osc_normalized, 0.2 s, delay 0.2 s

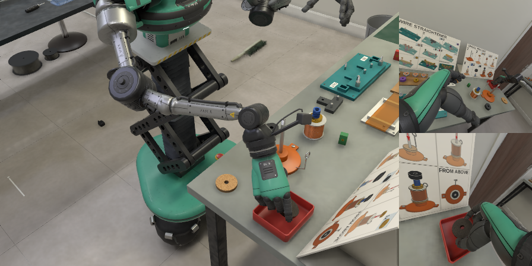R 711 -299 45, 18 19 -96, 71 -71 -1, 34, tips 15 12 125, 15 77 125, 7 45 63, -10 43 56, -22 42 51. L 465 204 245, 6 -87 -49, -100 -5 -4, 96, tips 15 12 123, 21 -106 124, 4 -106 125, -13 -107 122, -28 -104 102. Camera 995 -793 779, -55 49 -67, 71 70 -7

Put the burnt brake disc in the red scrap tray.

[-0.001, 0.002, -0.021, 0.000, 0.000, 0.000, 0.24, -0.001, -0.027, 0.000, -0.002, 0.026, 0.001, 0.000, 0.000, 0.000, 0.000, 0.000, 0.000, 0.000, 0.000, 0.000, 0.000, 0.000, 0.000, 0.000, 0.000, 0.000, -1.00, 0.000, 0.000, 0.000, 0.000, 0.000, 0.000, 0.000, 0.000, 0.000, 0.000, 0.000, 0.000, 0.000, 0.000, 0.000]
